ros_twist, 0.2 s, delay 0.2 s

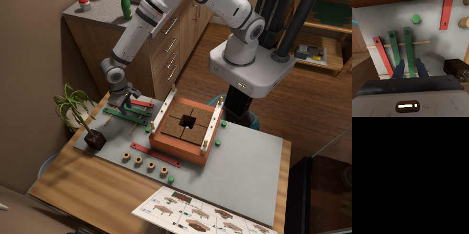R 646 -155 93, 0 0 -100, 92 40 0, 32. Camera 857 387 797, -39 -42 -82, -72 70 -1

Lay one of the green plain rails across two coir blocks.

twist: {linear: {x: 0.001, y: 0.002, z: -0.003}, angular: {x: 0.00, y: 0.00, z: 0.00}}
gripper: {position: 0.032}
